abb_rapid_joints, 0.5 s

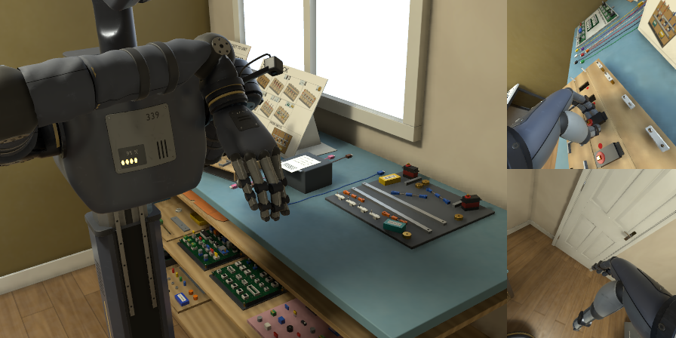R joints 113 8 -86 108 77 -96 99, 435 72 1168, 0 0 -100, 100 0 0, 96, tips 15 -12 123, 21 106 124, 4 106 125, -13 107 122, -28 104 102. L joints -46 5 130 66 -2 -84 64, -491 473 852, 0 0 -100, 95 30 0, 16, tips 16 -31 125, 24 -62 125, 6 -62 125, -10 -43 56, -22 -42 51. Torso joints 728. Base. Camera 1106 -311 1544, -80 45 -40, 50 86 -5
T_ROB_R: MoveAbsJ [113.0,7.8,-86.0,108.4,77.5,-96.3,99.4], vmax, fine, tool0;
T_ROB_R: g_MoveTo 96.0;
T_ROB_R: Set_thumb [14.9,-12.0,123.1];
T_ROB_R: Set_index [21.1,105.7,124.2];
T_ROB_R: Set_middle [3.9,106.3,125.3];
T_ROB_R: Set_ring [-12.6,106.7,121.6];
T_ROB_R: Set_little [-28.2,104.4,102.2];
T_ROB_L: MoveAbsJ [-45.9,4.7,129.5,65.8,-1.7,-83.9,64.3], vmax, fine, tool0;
T_ROB_L: g_MoveTo 15.7;
T_ROB_L: Set_thumb [15.5,-31.3,124.6];
T_ROB_L: Set_index [23.8,-62.0,125.0];
T_ROB_L: Set_middle [6.4,-61.9,124.9];
T_ROB_L: Set_ring [-9.9,-43.2,55.6];
T_ROB_L: Set_little [-22.0,-41.9,51.1];
Set_torso [727.9];
Set_base [0.0,0.0,0.0];

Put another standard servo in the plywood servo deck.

T_ROB_R: MoveAbsJ [113.1,7.7,-86.0,108.4,77.5,-96.3,99.5], vmax, fine, tool0;
T_ROB_L: MoveAbsJ [-45.8,4.8,129.4,65.4,-1.8,-83.7,64.5], vmax, fine, tool0;
T_ROB_L: g_MoveTo 29.4;
T_ROB_L: Set_thumb [15.4,-22.3,124.3];
T_ROB_L: Set_index [23.8,-70.0,125.1];
T_ROB_L: Set_middle [6.5,-70.0,125.2];
T_ROB_L: Set_ring [-9.9,-42.2,57.6];
T_ROB_L: Set_little [-22.0,-40.9,52.1];
